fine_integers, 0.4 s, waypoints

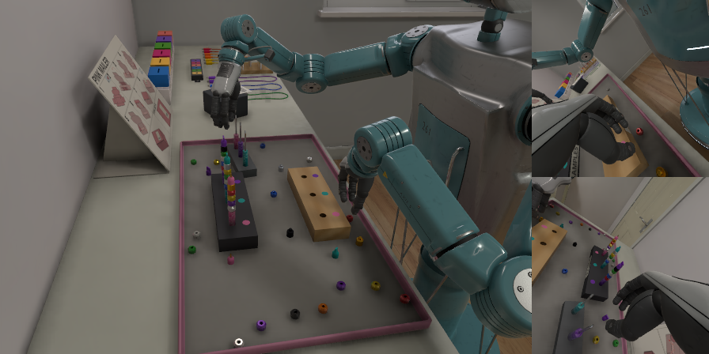R 611 -201 146, 1 0 -100, 52 86 1, 27, tips 15 26 124, 24 68 125, 6 68 125. L 381 86 75, 0 0 -100, 3 100 0, 27, tips 15 -26 124, 24 -68 125, 6 -68 125. Base. Camera 686 693 547, -17 -83 -54, -98 18 3
61085,-20072,14565,8431,30203,74,2671,1524,2606,12416,2368,6789,12521,610,6765,12509,38124,8557,7507,488,31403,43,2654,1529,-2616,12414,2393,-6756,12525,616,-6784,12498,0,0,0

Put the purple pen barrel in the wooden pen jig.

59323,-20941,15279,9053,30077,44,2645,1529,2569,12446,2363,6742,12526,606,6725,12524,37000,6513,5650,2754,31275,48,2650,1533,-2563,12447,2390,-6728,12535,687,-6731,12541,-2,-3,0
